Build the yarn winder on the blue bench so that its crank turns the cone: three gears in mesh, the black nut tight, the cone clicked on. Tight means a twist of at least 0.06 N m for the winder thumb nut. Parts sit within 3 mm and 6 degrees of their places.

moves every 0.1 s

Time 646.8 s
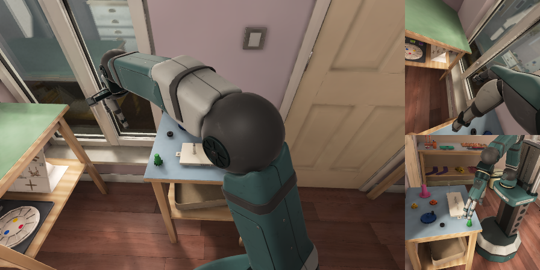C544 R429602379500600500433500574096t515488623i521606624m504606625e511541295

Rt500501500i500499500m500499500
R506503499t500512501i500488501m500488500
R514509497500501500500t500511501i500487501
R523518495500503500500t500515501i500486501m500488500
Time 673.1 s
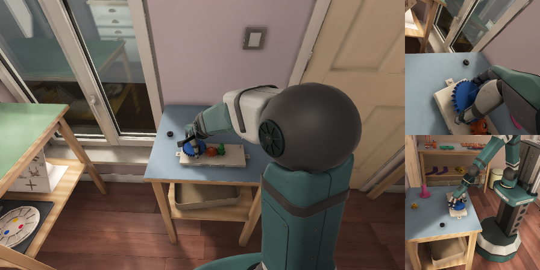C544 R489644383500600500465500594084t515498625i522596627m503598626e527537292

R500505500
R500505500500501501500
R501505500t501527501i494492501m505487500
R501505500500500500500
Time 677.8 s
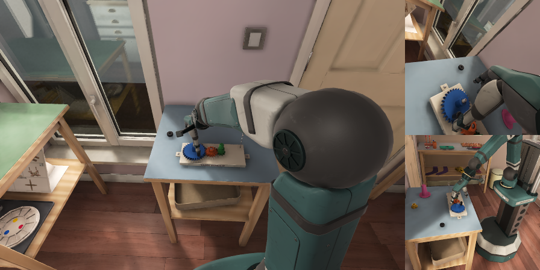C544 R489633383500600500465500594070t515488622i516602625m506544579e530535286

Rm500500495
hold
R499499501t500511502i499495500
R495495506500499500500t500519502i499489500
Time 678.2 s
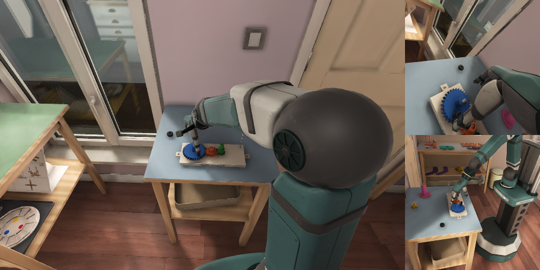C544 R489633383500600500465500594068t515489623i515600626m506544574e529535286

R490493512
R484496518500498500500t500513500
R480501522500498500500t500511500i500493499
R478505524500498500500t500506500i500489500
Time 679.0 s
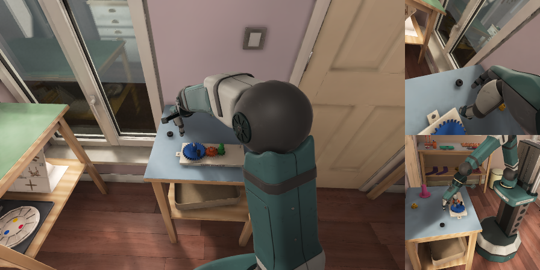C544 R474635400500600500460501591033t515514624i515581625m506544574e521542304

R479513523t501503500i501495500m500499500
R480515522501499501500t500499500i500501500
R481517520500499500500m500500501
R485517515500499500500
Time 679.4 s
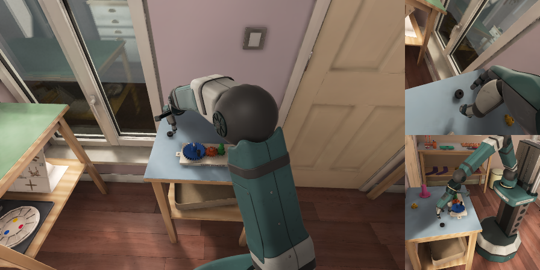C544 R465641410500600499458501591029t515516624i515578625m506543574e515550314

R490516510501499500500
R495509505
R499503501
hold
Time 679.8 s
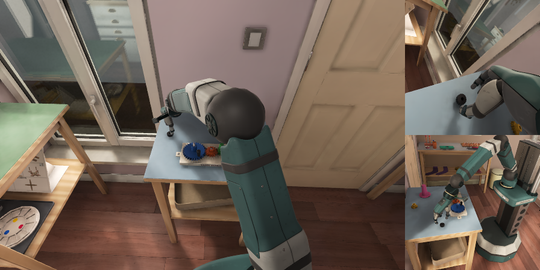C544 R463645413500600500457500590032t515514624i515579625m506544574e513553317

hold
R499505500t500506500i500495500
R499511499
R499516499t500506500i500495500
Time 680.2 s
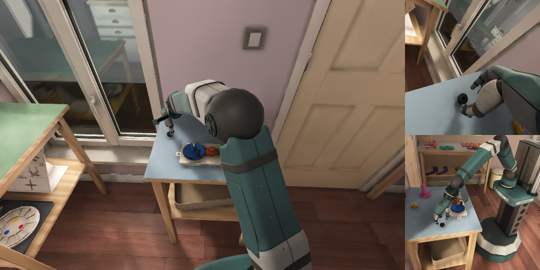C544 R463648413500600500457500590027t515518624i515576625m506544574e512554318

R500516499500500500500t500504500i500495500
R500513500t500504500i500495500
R500509500t500504500i500495500
R500505500t500504500i500495500
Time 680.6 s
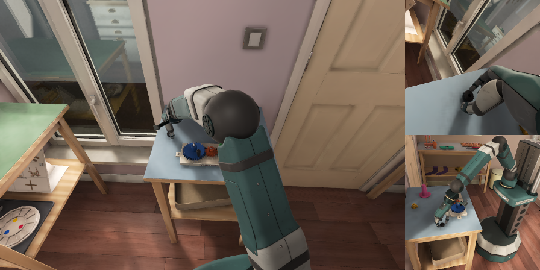C544 R462653412500600500457500590019t515523624i515571625m506544574e511556320

Rt500504500i500495500
Rt500504500i500495500
Rt500504500i500495500
Rt500501500i500498500
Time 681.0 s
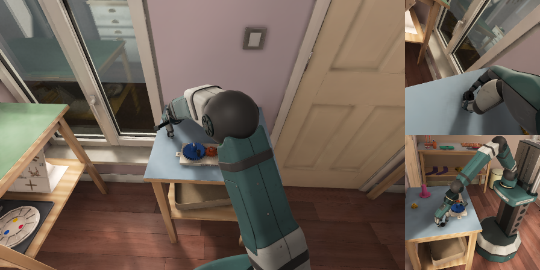C544 R462654412500600500457500590014t515526625i515566626m506544574e511556320

Rt500505498i501494498m500500499
Rt501510497i502489497m500500497
Rt501513496i502487496
Rt501513497m500500497
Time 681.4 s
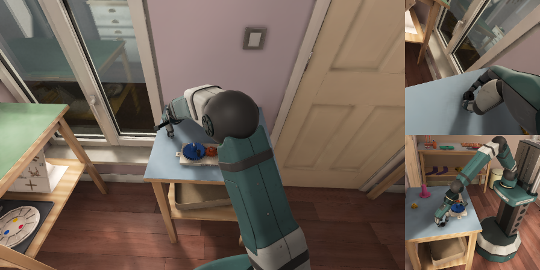C544 R462654412500600500457500590012t515527624i516565625m506544571e511556320

Rm500500497
R500498500t500506499i500494498m500500497
R502491498t500505499i500495499m500500497
R505482495m500500497
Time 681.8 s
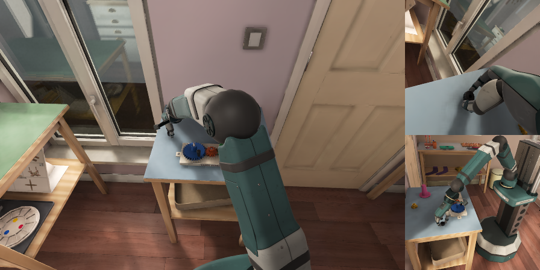C544 R463652412500600500457500590013t515527624i515565625m506544568e512555319

R513475487500501500500m500500497
R521471479500502500500
R528471472500503500500
R532473469500503500500t501507499i501493498m500501499
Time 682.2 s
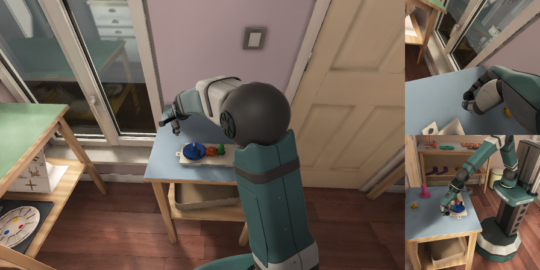C544 R471641404500600501459499591013t515527624i515565625m506544566e518546309

R533476467499503500500t501508499i501492498m500501498
R534479466499503499500t501509498i501491497
R534483467499503499500t501511497i501490497m500500498
R531489470499504500500t501512497i501488497
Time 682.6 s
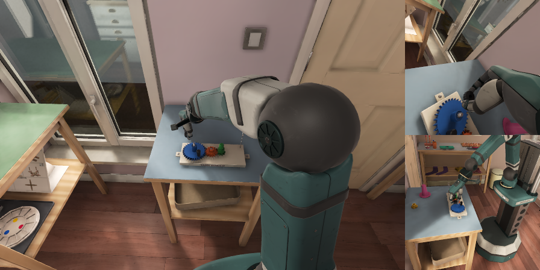C544 R486631388500600501464499593012t515527624i515565625m506545563e527536292

R522499479t501513497i502488497
R512507489t501512497
R505507497t501510497i502490497
R503503499t501506499i501494499
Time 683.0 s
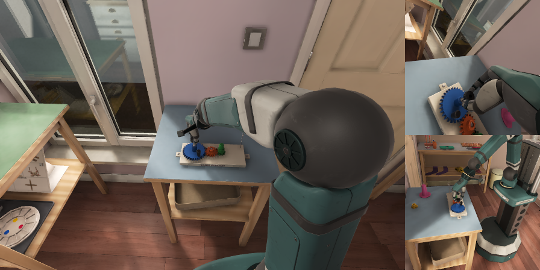C544 R491633383500600500466500594012t515527624i516565625m506545563e530535286

R501500500500500500500t500504499i500495499m500500501
hold
R500501500m500500502
R500502500
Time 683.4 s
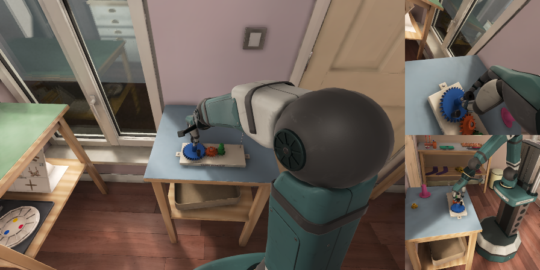C544 R491633383500600500466500594013t515527624i515565625m506545564e530535286

R499504501
R499505501
R500505501
R500504500
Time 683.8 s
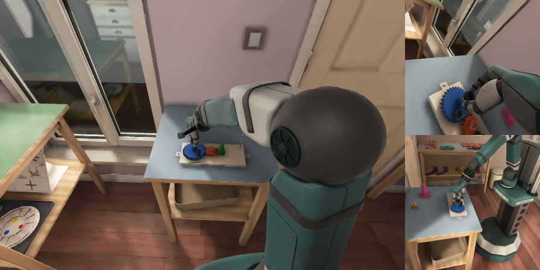C544 R491635384500600500466500594013t515527624i515565625m506545565e529535288

R500505500
R500505500
R500505500
R500504500
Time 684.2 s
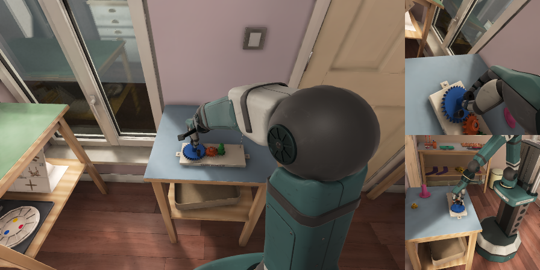C544 R490637384500600500466500594013t515527624i515565625m506545565e529535289

R500504500
R501503500
Rt500506499i501494498
Rt500507499i501493498
Rt500509498i502491498m500500499
R500502499t500507498i501493498
R501502499t500502500i500498500
R501502498t500498500i499501500m500500501
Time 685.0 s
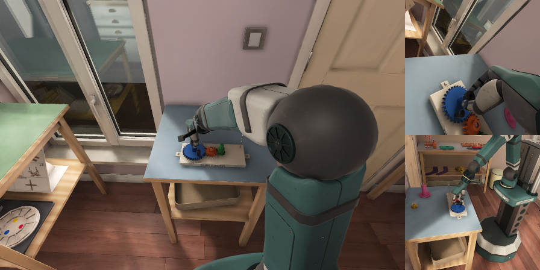C544 R490638384500600500466500594013t516527624i515565625m506545564e529535289

R502503496t500496500i500503500m500500501
R504503494t500494500i500505500
R510502494500502500500t500494500i501507499m500501503
R515501494500503500500i501505499m500500506
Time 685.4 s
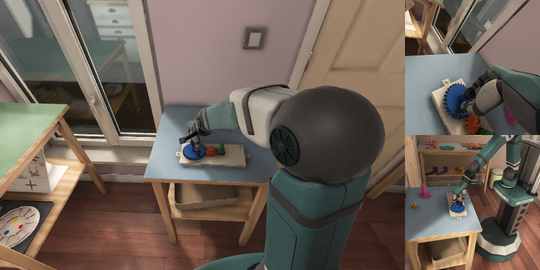C544 R492638382500600501467499594022t516522624i515574626m506545565e530535288

R515501492499503500500m500500506
R512500489m500499505
R507500486i500498500m500499504
R502500484500499500500i500496500
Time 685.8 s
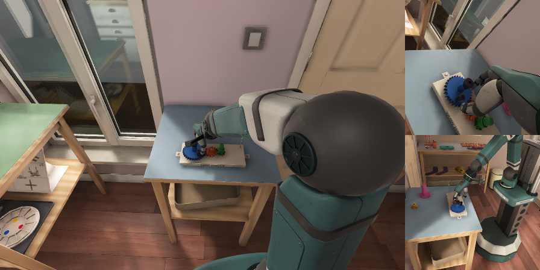C544 R497639378500600500470500595027t515520624i515579625m506544572e531534283

R495500485500497500500i501495500
R489500487500496500500i502495501m500500501
R483500493500496500500i502497501
R481501500500496500500i501501501
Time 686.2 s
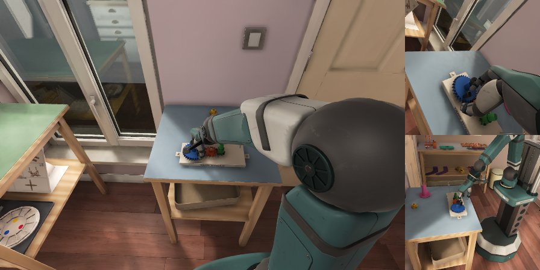C544 R494638373500600500466499594022t515520624i516570625m507543574e532533280

R484501507499496500500i501504501
R487500512i500506501
R492500515500500500500i499507501
R498500516i499506500
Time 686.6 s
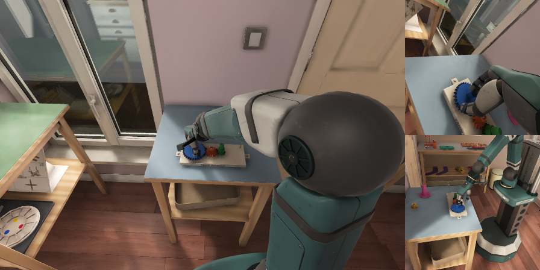C544 R489639376500600500463500593023t515520624i517572626m507544574e530534285

R505500515500502500500i498505500
R510500513500503500500
R514500507500504500500i498500500
R515500501500504500500i499499500
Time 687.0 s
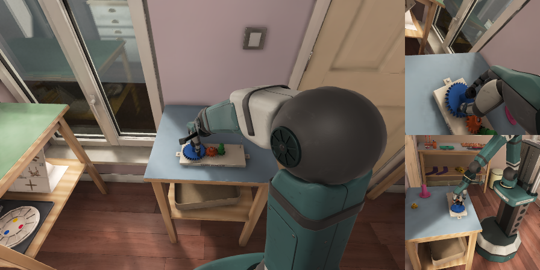C544 R492639381500600500467500594026t515520624i515578626m507544574e530535287

R515499495i500498499
R512499490i500497499
R507500486i501496499
R502500484i501495500
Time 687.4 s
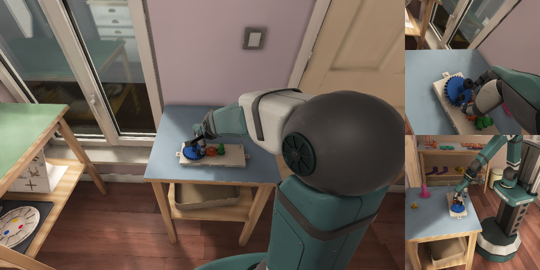C544 R497639378500600500469500595026t515520624i514578625m507544574e531534284

R496500484500498500500
R489500487500496500500i502495500
R484500494500496500500
R482500500500496500500i501501500
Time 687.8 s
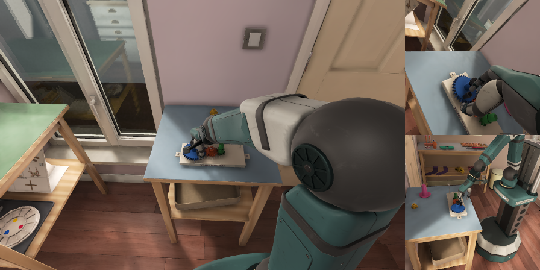C544 R494639373500600500466500594021t515520624i516569625m507544574e532533281

R484501506500497500500i500504501
R486501511500498500500i500506501
R492501515i499508501
R498500517500501500500i499509501
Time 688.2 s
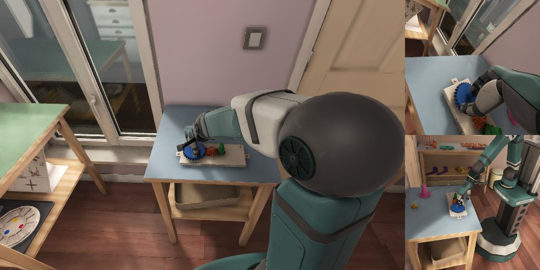C544 R489639376500600500463500593022t515520624i517571625m507544574e530534285

R505500515500503500500i498507501
R510500512500503500500i498504500
R514500507500504500500
R515500501500504500500
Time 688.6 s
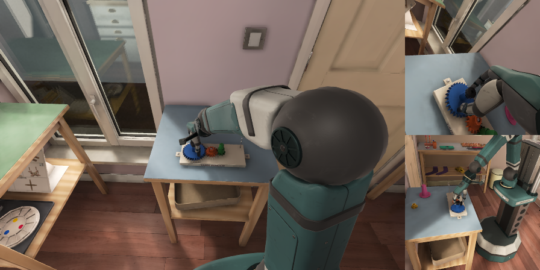C544 R492639381500600500467500594026t515520624i515578626m507544574e530535287

R515500495i500498500
R512500490500502500500i500497500
R507500486500501500500i501496500
R502500485500499500500i501495500
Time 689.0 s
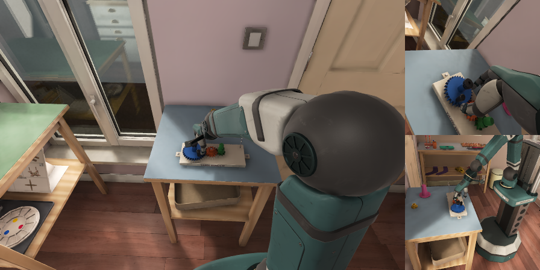C544 R497639378500600500470500595026t515520624i514579626m507544574e531534283

R495500485500497499500i502494500
R489500487500496499500i502494500
R484500493500496500500
R483500499500496500500i501501500
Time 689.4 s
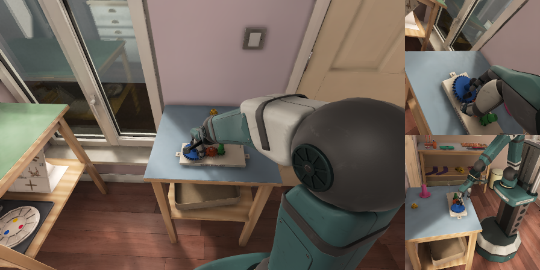C544 R494639373500600500466500594022t515520624i516570625m507544574e532533280

R488500501i500503500
Ri500505500
Ri499505500
hold
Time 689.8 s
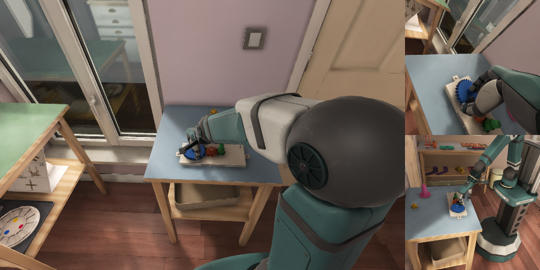C544 R491639373500600500463500593023t515520624i516571625m507544574e531533281

Ri499505500
hold
R500500502i499505501
R499500504
